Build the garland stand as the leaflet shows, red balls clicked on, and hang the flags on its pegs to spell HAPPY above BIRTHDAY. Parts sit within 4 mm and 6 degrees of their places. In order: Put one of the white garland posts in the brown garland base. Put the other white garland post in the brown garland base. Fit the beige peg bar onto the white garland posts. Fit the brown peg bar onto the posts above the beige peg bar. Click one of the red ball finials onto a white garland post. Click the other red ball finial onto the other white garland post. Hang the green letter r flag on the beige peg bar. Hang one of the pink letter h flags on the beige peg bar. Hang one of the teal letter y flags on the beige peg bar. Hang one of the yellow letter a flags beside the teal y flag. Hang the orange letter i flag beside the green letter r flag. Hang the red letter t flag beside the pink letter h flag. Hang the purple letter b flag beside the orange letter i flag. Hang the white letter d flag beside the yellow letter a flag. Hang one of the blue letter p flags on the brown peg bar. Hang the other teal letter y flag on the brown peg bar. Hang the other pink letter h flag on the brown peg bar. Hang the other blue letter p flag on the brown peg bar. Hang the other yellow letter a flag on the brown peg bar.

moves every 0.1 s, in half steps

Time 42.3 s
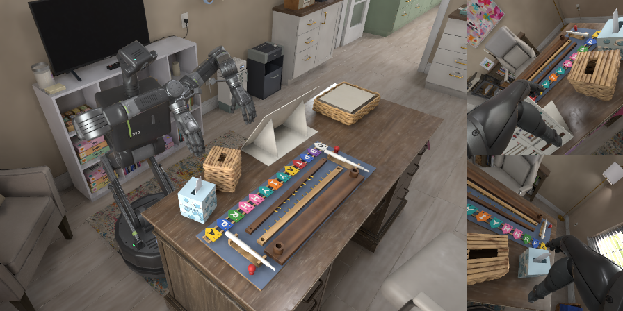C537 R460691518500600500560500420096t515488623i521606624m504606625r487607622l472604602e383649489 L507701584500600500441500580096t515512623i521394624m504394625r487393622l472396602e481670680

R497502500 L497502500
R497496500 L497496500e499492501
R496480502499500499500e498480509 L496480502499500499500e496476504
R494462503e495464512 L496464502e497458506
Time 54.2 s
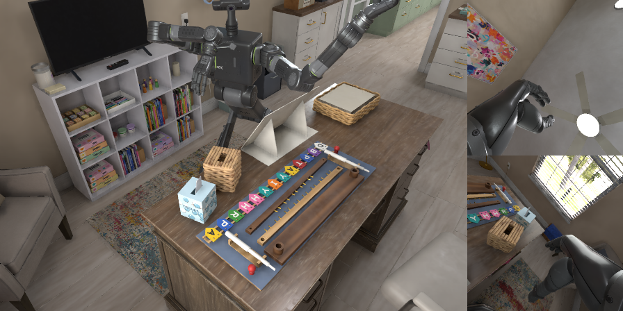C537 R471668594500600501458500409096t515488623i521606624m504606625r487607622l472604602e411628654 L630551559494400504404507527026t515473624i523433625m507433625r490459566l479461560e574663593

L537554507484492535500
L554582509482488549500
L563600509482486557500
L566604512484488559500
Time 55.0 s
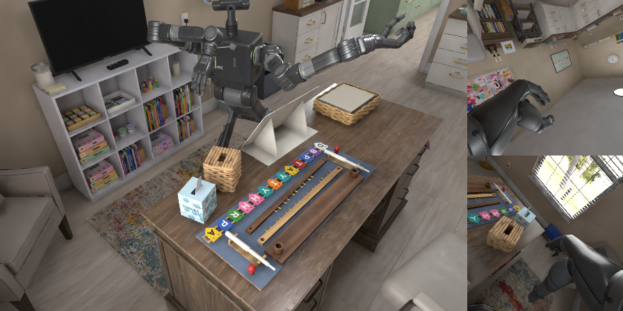C537 R471668594500600501458500409096t515488623i521606624m504606625r487607622l472604602e411628654 L655590562559423526419444518026t515473624i523433625m507433625r490459566l479461560e557656590

L540614515490498556500
L542614517490498556500
L540616515487498556500
L536616514487500556500
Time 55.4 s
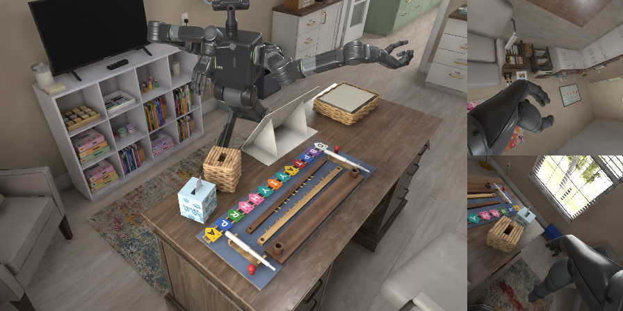C537 R471669594500600501458500409096t515488623i521606624m504606625r487607622l472604602e411628654 L666619565585459532451416523026t515473624i523433625m507433625r490459566l479461560e555651591

L523618510485500557500
L509616508481500559500
L495612506478500559500
L487614505475498559500
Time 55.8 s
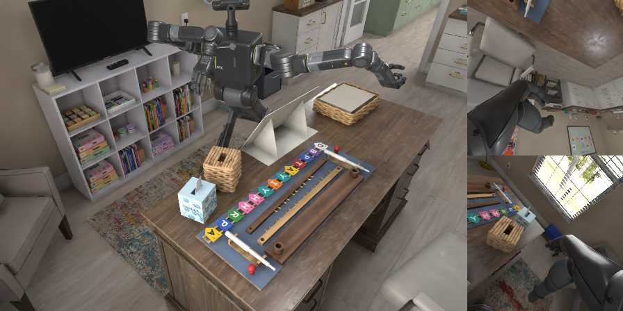C537 R471669594500600501458500409096t515488623i521606624m504606625r487607622l472604602e411628654 L668645566594502534489407535026t515473624i523433625m507433625r490459566l479461560e558644593

L486612503475498556500
L486612503475500556500
L482608502475500559500e546464524
L476600500475498559500
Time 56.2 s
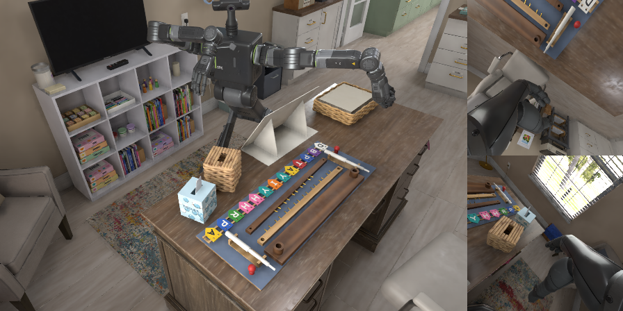C537 R471669594500600501458500409096t515488623i521606624m504606625r487607622l472604602e411628654 L664670565583546531526418550026t515473624i523433625m507433625r490459566l479461560e564638596

L464584492475498556500
L453572486475498556500
L441558481475496556500
L434552480475496559500
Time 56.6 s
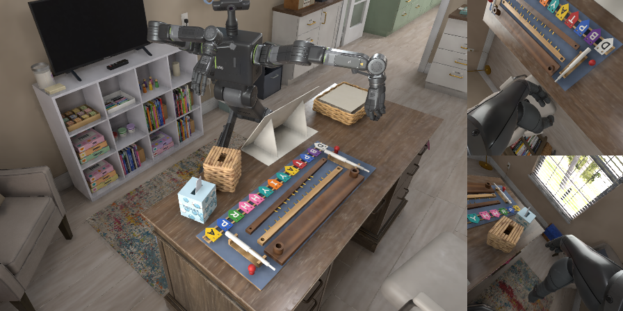C537 R471668594500600501458500409096t515488623i521606624m504606625r487607622l472604602e411628654 L652685561557579522554444563026t515473624i523433625m507433625r490459566l479461560e573634600

L431548477477496558500
L433550479475496556500
L434558480475494556500
L438570484477494555500
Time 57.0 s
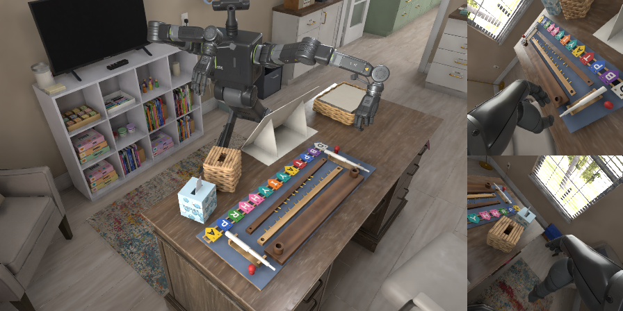C537 R471668594500600501458500409096t515488623i521606624m504606625r487607622l472604602e411628654 L637698555519598508567481572026t515473624i523433625m507433625r490459566l479461560e580633603

L459594497482496543500
L485616511487498529500
L507626522494498516500
L520620529
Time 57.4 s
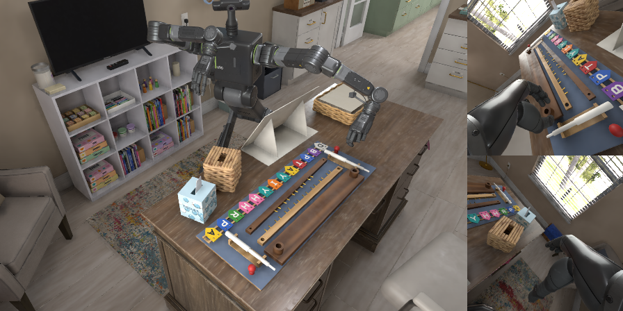C537 R471669594500600501458500409096t515488623i521606624m504606625r487607622l472604602e411628654 L634721557500600501568500573026t515473624i523433625m507433625r490459566l479461560e590643605

L520604529
L517582523
L512556517
L508536512
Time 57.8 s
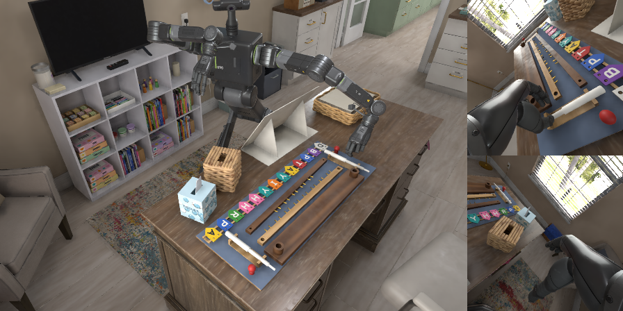C537 R471668595500600500458500409096t515488623i521606624m504606625r487607622l472604602e410628654 L637737561500600501568500573026t515473624i523433625m507433625r490459566l479461560e596654606

L502518507
hold
L499500501
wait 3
L500500500
L499500499
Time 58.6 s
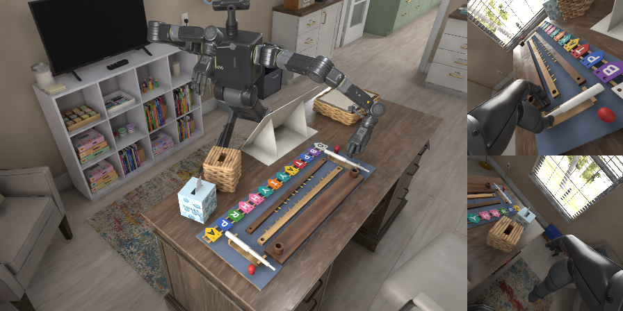C537 R471668595500600501458500409096t515488623i521606624m504606625r487607622l472604602e411628654 L638739561500600501568500573026t515473624i523433625m507433625r490459566l479461560e596656606

hold
hold
hold
L500514500497502500500
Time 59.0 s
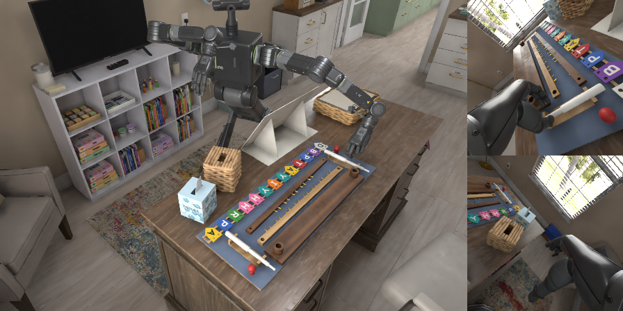C537 R471668595500600501458500409096t515488623i521606624m504606625r487607622l472604602e411628654 L637739561500600501568500573026t515473624i523433625m507433625r490459566l479461560e596656606

L500528497
L503538497500502500500
L501538496500504500500
L501536499
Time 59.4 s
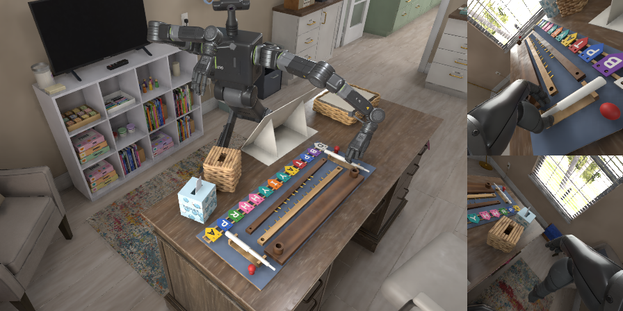C537 R471668594500600501458500409096t515488623i521606624m504606625r487607622l472604602e411628654 L638746560500600500570500572026t515473624i523433625m507433625r490459566l479461560e599662607

L497530500
L499522501
L499516501e497516500
L499510501
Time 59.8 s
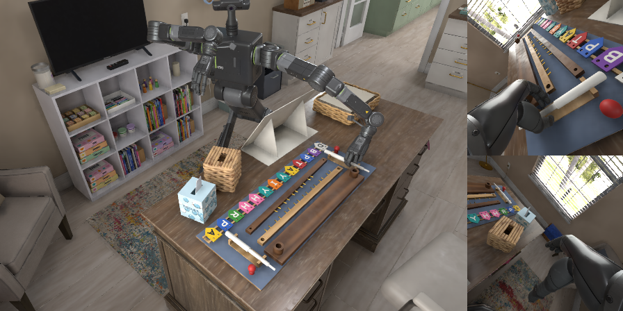C537 R471668595500600500458500409096t515488623i521606624m504606625r487607622l472604602e411628654 L638751560500600500570500572026t515473624i523433625m507433625r490459566l479461560e599667608

hold
hold
hold
Lt500496500i500501500m500502500
Lt500494500i500504500m500504500
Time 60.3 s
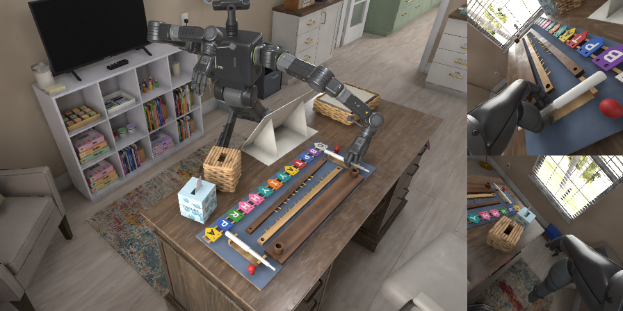C537 R471668595500600501458500409096t515488623i521606624m504606625r487607622l472604602e411628654 L638751560500600500570500572023t515471625i523434625m507434625r490459566l479461560e599668608

Lm500504500
Lt500495500i500504500m500505500
Lt500495500i500504500m500505500
Lt500495500i500504500m500505500
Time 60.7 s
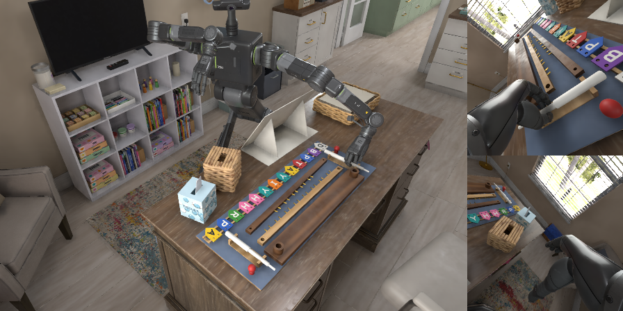C537 R471668595500600501458500409096t515488623i521606624m504606625r487607622l472604602e411628654 L638751560500600500570500572012t515466625i523439625m507439625r490459566l479461560e599668608

Lt500500499i500504500m499500500
Lt500497499i500500499m499501500
Lt500492497i500501499m499503498r500500498l500500499
Lt501487497i499503499m500505498r500500497l501500497
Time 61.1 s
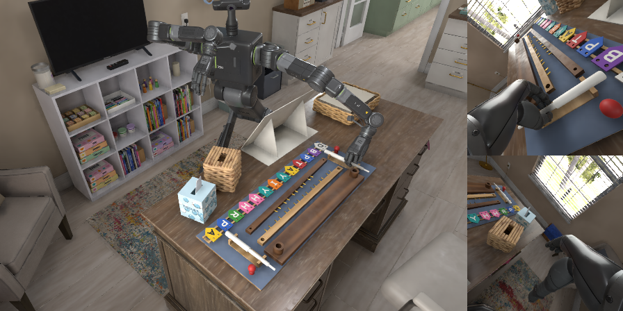C537 R471668595500600501458500409096t515488623i521606624m504606625r487607622l472604602e411628654 L638751560500600500570500572011t515465624i524439625m506440625r490459565l479461559e599668608

L499498501t501488497i499505499m500506498
L499482501t501489497m500506498r500500497l501499497
L499464501r500500497e483476489
L496438499494500497500r500500497l500500498
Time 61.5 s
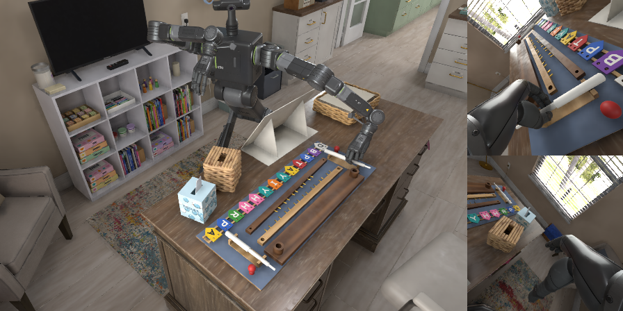C537 R471669595500600501458500409096t515488623i521606624m504606625r487607622l472604602e411628654 L638746560500600499570500572010t515464624i523439625m506440625r490459561l479460556e598665606

L497422494490502493500r500500497l500500498
L497426489481506488500
L498442487472508483500r500499497l500499498
L498458485468508481500
